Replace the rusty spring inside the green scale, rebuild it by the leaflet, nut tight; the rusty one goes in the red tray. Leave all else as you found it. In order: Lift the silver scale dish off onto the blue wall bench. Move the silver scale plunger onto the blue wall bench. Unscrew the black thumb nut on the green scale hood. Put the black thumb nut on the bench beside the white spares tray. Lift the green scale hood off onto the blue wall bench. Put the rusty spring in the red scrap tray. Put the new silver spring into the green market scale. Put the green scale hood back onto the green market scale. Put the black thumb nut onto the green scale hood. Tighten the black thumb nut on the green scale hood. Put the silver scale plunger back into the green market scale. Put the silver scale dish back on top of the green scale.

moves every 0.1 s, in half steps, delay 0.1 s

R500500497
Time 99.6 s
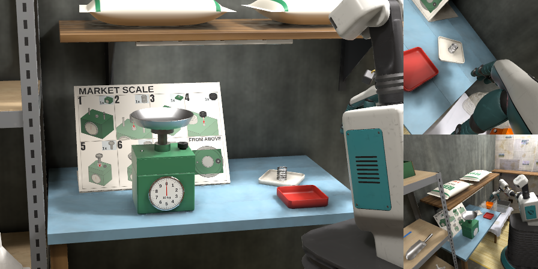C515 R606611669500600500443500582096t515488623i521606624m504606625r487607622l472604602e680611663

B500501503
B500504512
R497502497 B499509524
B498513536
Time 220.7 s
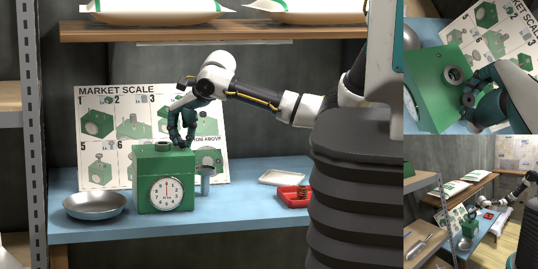C515 R491614659500600499442500581018t515529624i524561625m506562625r490543555l478542551e576586605

R504506502502608499500
R504504502502610499500
R503504500500610500500
R504506499500608500500
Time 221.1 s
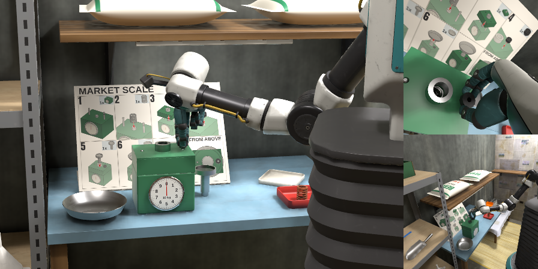C515 R491614659499600500516500599018t515529624i524561625m506562625r490543555l478542551e557580597

R504504499502598499500
R504504499500582497500
R504504499499570498500
R504504499500558500500
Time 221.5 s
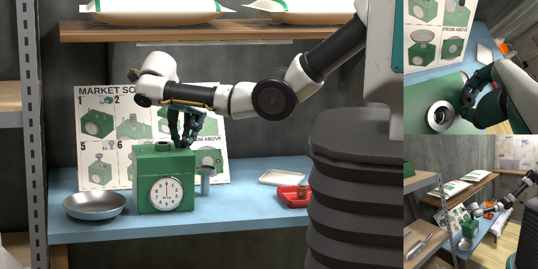C515 R491614659500600500573500569018t515529624i524561625m506562625r490543555l478542551e541565599

R504504499500534500500
hold
hold
R504504499498498501500t502522493m500490496
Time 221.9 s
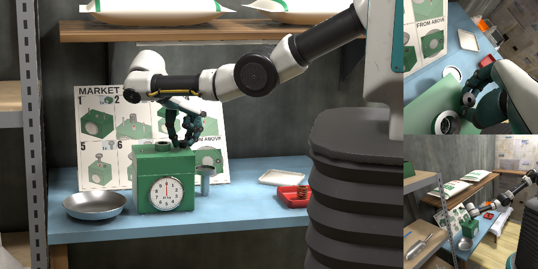C515 R491614659500600501585499552018t515529624i524561625m506563625r490543555l478542551e537559600

R504504499498494501500t501510497i499495498m500495498
R504504499500486500500t500499500i500501500m500501500
R504504499500474500500t500497500i500503500m500502500
R504504499498450501500t499496500i500504500m500504500
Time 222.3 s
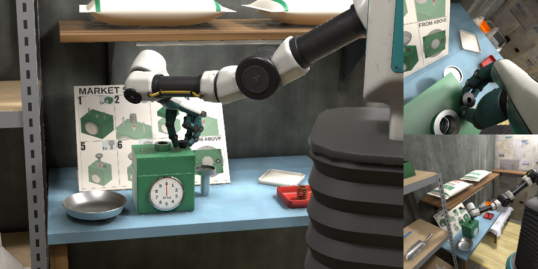C515 R491614659500600501582499558021t515528624i525563625m506564625r490543555l478542551e540563599

R504504502498430501500t499494500i500508500m500507500r500499502l500499501
R505502503500420500500t500496500i499508500m500507500r500498506l501498505
R505500503500406500500t500498500i499504500m500504500r500498504l500498504
R504502502498388501500m500501500r500497504l501498504
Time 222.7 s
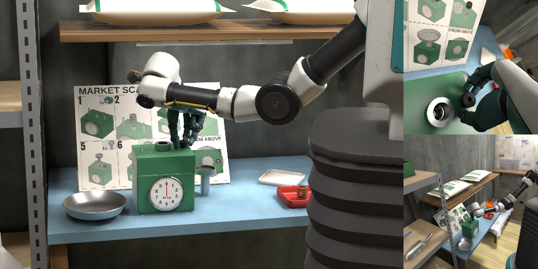C515 R491614659500600500543500590034t515522624i524571626m506571625r490542559l478540553e554579597

R505502503498380501500t500501500m500499500r500498504l500499504
R504500505500378500500i500499500
R501500504500380500500l500501503
R501502504498382501500r500500502l501500502
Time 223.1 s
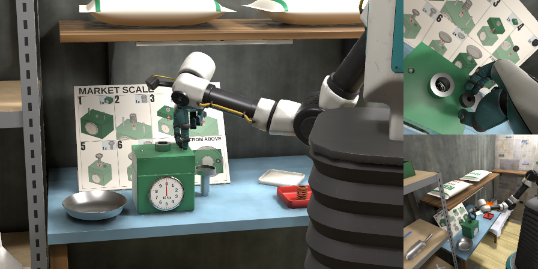C515 R492614659501600500460500591033t515523624i524571625m506571625r490539564l478539558e575586604

R503502503498386501500
R503500503497392503500
R501500502497416503500r500501501
R503500503497458503500
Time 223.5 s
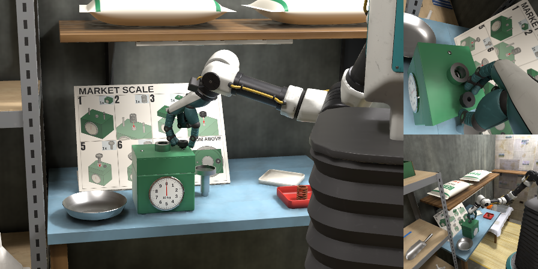C515 R491614659501600501406501535032t515523624i524570625m506571625r490539565l479539560e587580618

hold
R501502502
hold
Ri500501500
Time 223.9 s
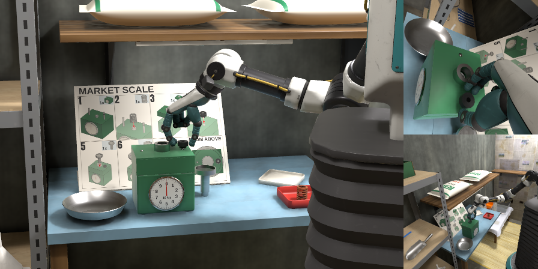C515 R491614659500600500403500524032t515523624i523569625m506571625r490540566l479539560e587579620

Rt500511500i500490500m500489500
R504502502500502500500t501505499i500498499m500498499
R504502502500504500500t501514497i499493498m500494498r500500497l500500498
R503502503t502521493i499492497m499494496
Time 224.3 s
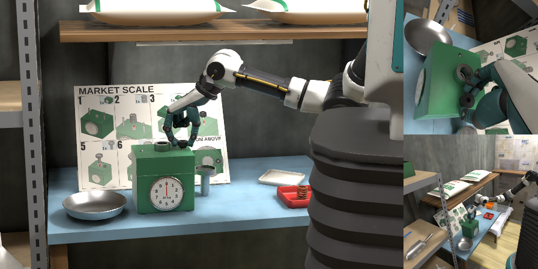C515 R491614659500600500403500525023t515527624i524565625m506565625r490540566l479539560e587579620

R503502503500506500500t502523492i499491497m499492496r500500497l501500497
R500502503501518502500t502523492i499489497m499492497r500500497l501501497
R500502503501544502500t502523492m500492498r500500497
R503502503500578500500r500500497l500500498
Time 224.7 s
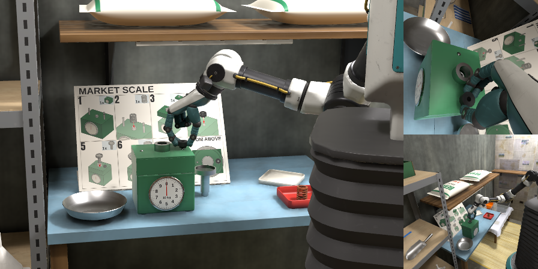C515 R491614659500600500406500535018t514529624i524563624m505563623r490540562l479540556e586581617

R503502503500604500500r500500497l500500498
R503502503502618499500t504523492l500500498
R503502503502624499500
R504502502502624499500r500501498l500501498
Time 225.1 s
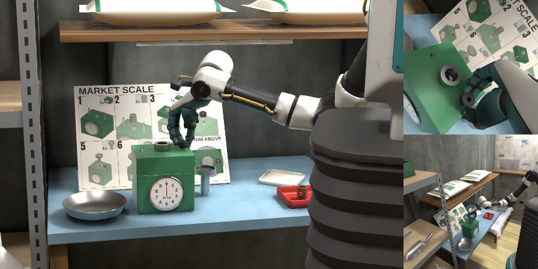C515 R491614659500600499455501589018t514529624i524563624m506563624r490540559l479540553e572586602

R503502500503622500500
R503502500502620499500
R503502500502610499500r499501499l500501499
R504502499502594499500
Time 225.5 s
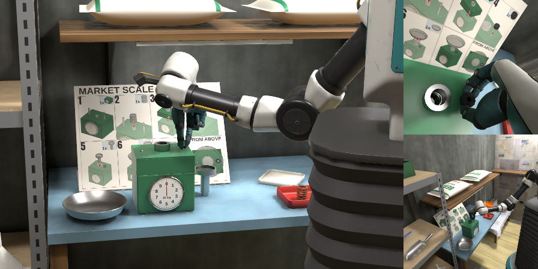C515 R491614659499600499538501592018t514530624i524563624m506563624r490541557l478541552e551576597

R504500499502576499500
R504502502500568500500t505523492r500502499
R506502500500556500500t504515495i498493498m500495498
R506500500500530500500t505516495i498492498
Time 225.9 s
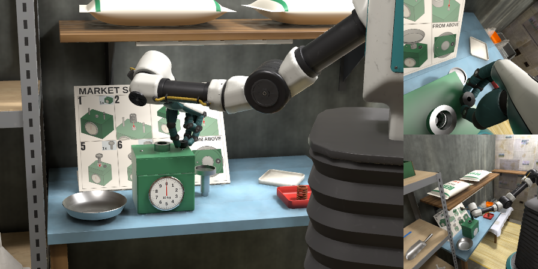C515 R491614659500600500581500559018t514530624i524563625m506563624r490542556l478542551e538561600

Rt505515496i498493498
hold
R506502500i499492497
R506502500500498500500t501508498i499495499m500497499
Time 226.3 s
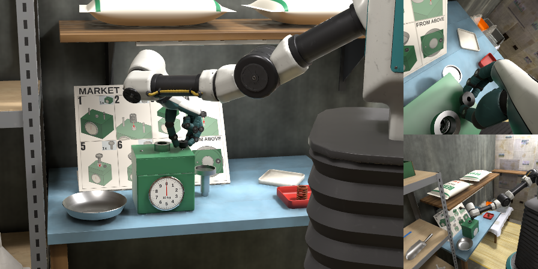C515 R491614658500600500585500552019t515530624i523564625m506564624r490543556l478542551e537560600

R506502500500496500500t500501500i500499500m500499500
R506502500500492500500t500498500i500502500m500502500
R506502500498482501500t500496500i500504500m500504500
R504502499497464500500t500496499i500505500m500505500
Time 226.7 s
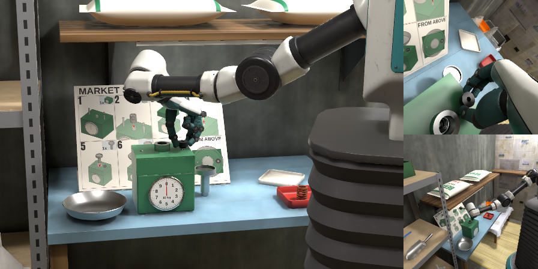C515 R491614658500600501583500556023t515527624i524565625m506565624r490543556l478542551e539563600

R506502500500442500500
R506502500500426500500t500498500r500499502l500500502
R507504502500412500500i500501500m500501501r500498506l500499503
R504502505500396500500t500499501m500501501r500498504l501498506
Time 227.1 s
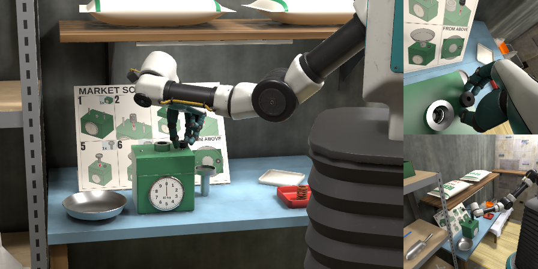C515 R491614658500600500551500586031t515524624i524570625m506569624r490542557l478542552e552577597

R504504505500384500500r500497504
R504502505498378501500m500501500r500498504l500500503
R504502505498378501500l500500502
R503502503498380501500l500500502
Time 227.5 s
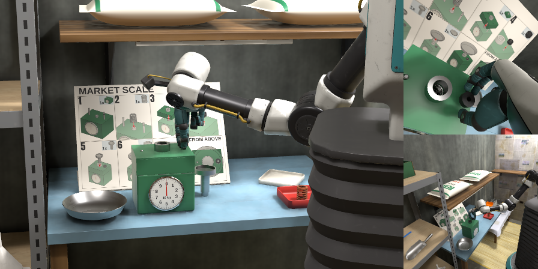C515 R492614659501600500470501595032t515523624i524570625m506570625r490539563l478540557e573586603

R501502504498384501500r500501502l501499502
R500502503498388501500
R500502503498400501500
R501502504497438503500
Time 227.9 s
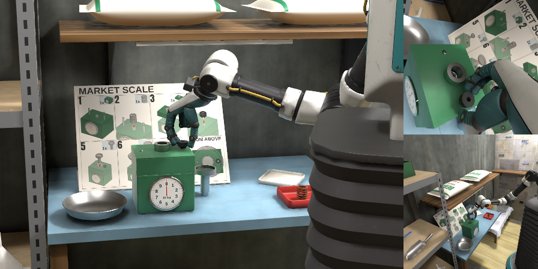C515 R491614659501600501409501542032t515523624i524570625m506571625r490540565l479539559e586581617

R503502503497476503500
R504502502
Ri500501500
R503502503t500506500i501496500m500494500
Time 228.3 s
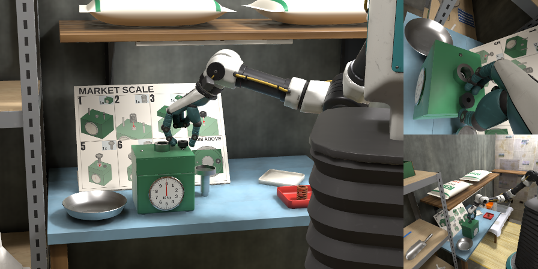C515 R491614659500600500403500524032t515523624i523569625m506571625r490540565l479539560e587579620

R503502503500502500500t500503499i500499500m500499500
R503502503500504500500t501511498i500496500m500496499r500501499l500500499
Rt502519495i499492498m500493497r500500497l500500497
R504502502500504500500t502525492i499489497m500489496r500500497
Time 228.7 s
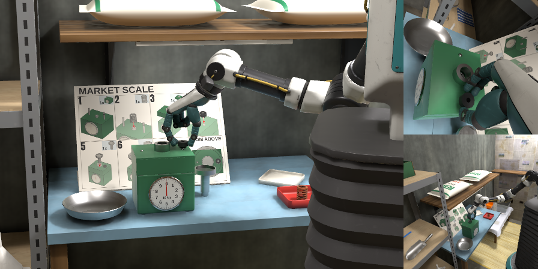C515 R491614659500600500403500526025t515527624i523566625m506567625r490540565l479539559e587579619

R501502502500512500500r500500497l501500497
R501502502498528501500t503524492i498489497m500492497r500500497l501501498
R501502502500560500500l501501498
R501502502500594500500r500500497l500500498
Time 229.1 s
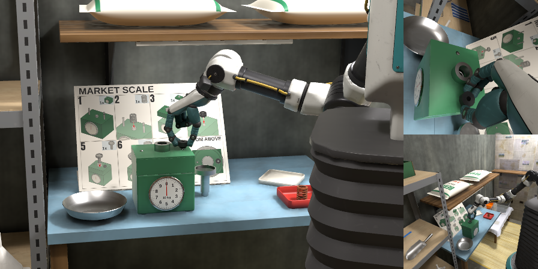C515 R492614659501600499408501540019t514530624i524564625m506563623r490540561l479540555e586582615

R501502502501612502500l500500498
R503502500503620500500
R504502502502624499500r500501498l500501498
R503502500502624499500
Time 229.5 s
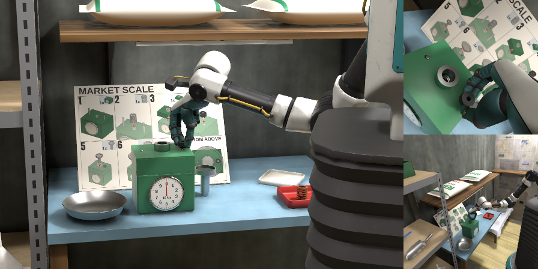C515 R492614658500600499465501594019t514530624i523564625m506563624r490540559l479540553e570585601

R503502500502622499500
R503502500502620499500t505523491r499501499l500501499
R506502500502604499500
R506500500502588499500
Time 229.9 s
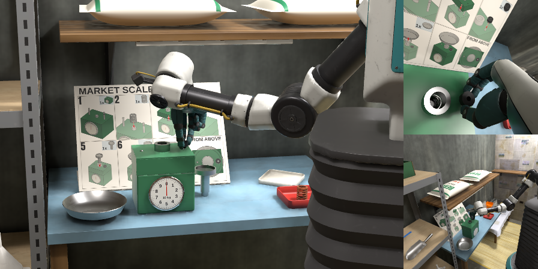C515 R491614658499600499548501588019t514531624i523565625m506564624r490541557l478541552e549574597

R506500500500576500500t505523492r500501499
R506502500499564498500
R506500500499538498500
R507500499
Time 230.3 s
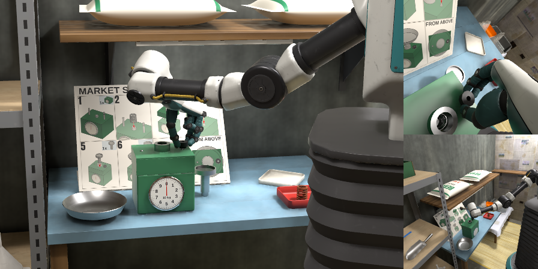C515 R491614658500600500584500554019t515530624i523565625m506563624r490542556l478542551e538560600

R507500499500502500500
hold
hold
R507502502500498500500t502515496i499492498m500495499r500501500
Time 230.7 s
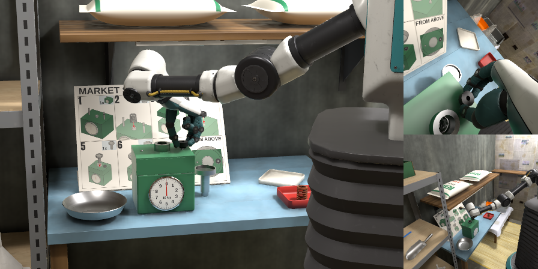C515 R491614658500600500586500552019t516530624i523565625m506563624r490542556l478542551e538560600

R507502502500494500500t500504499i500498499m500499499r500501500
R507500499500486500500t500499500i500502500m500502500r500499500
R506502500500472500500t500497500i500504500m500504500r500499500
R506502500500448500500t500497499i500505500m500505500
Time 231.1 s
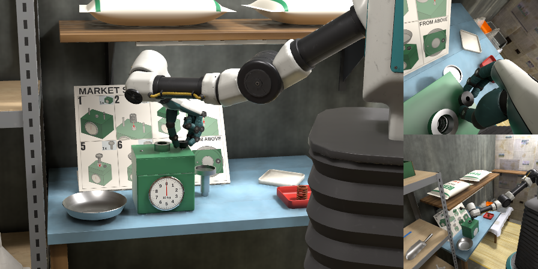C515 R492614658500600500579500561024t516527624i524567625m506565624r490542556l478542551e541565599

R507502502498428501500i500503500m500502500
R507502502498416501500t500497500i500501500m500501500r500500501l500500501
R505502503500400500500m500501501r500500503
R504504505500386500500m500502501r500499504l501498505
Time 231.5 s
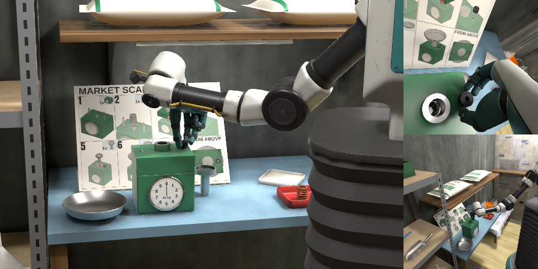C515 R492614658500600499530501595030t516524624i524570625m506568624r490542557l478542552e556580597

R504504505500380500500i500501500m500502501r500499507l500499503
R502502506498378501500t499499500
R501502504498376501500r500500504l501498503
R500502506498380501500m500501500r500500502l501498503
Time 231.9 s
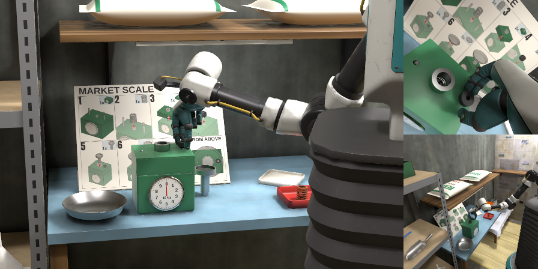C515 R492614659501600500446501584032t515523624i524571625m506570625r490541564l478540556e577586605

R498502504498384501500r500500502l501499504
R500502503497392503500l500500502
R500500503498426504500
R503502503498470504500
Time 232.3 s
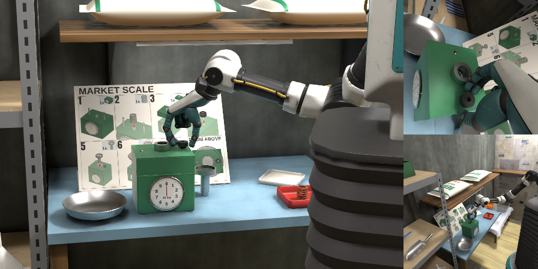C515 R491614659501600501404500527033t515523624i524571625m506571625r490541566l479539559e587579619

hold
hold
R503502503
Ri501501501
hold
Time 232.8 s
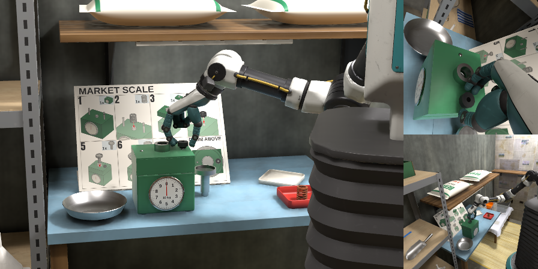C515 R491614659500600500403500525032t515523624i524570625m506571625r490541566l479538559e587579620

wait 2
R504502502499502498500t500508501i500494500m500491501
Rt500511501m500489501
R503502503500502500500t500510500i500493499m500493500
R503502503501504502500t500499499i500493499
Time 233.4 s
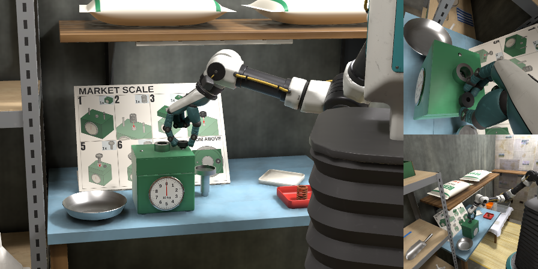C515 R491614659500600500403500526021t515528625i524565626m506563626r490541566l479538559e587579620

R504504502500512500500t501511496i499495498m500495497r500500499l500501499
R504504502500528500500t502521493i498492497m499490495r500500497l501501498
R504504502500560500500m499491496l501500497
R505502503500592500500t503523493i498491497m499490496r500500497l501500497
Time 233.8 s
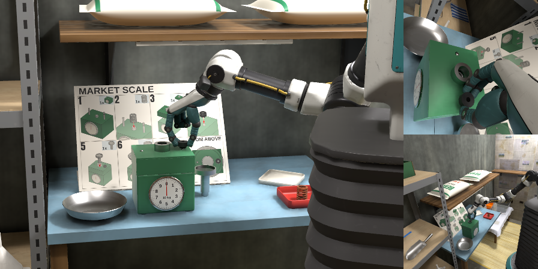C515 R491614659500600500408500540019t514529624i524563625m506562625r490541564l479539558e586582615

R505502503502612499500t503524492i498489497m500489496r500500497
R504502502502622499500t503526490i498488496m500488495r500500497l500500498
R504502502502624499500r500500497l500500498
R504502502502622499500r500500497l500501498
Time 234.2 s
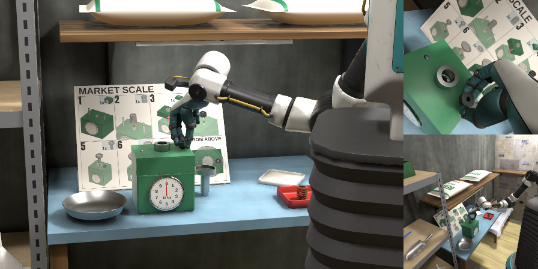C515 R492614659500600499466501594018t515529624i524563625m506562625r490540561l479539555e570585601

R504502502502620499500l500501498
R504502502502616499500r500501497l500501498
R504502502500600497500
R504500502500582497500
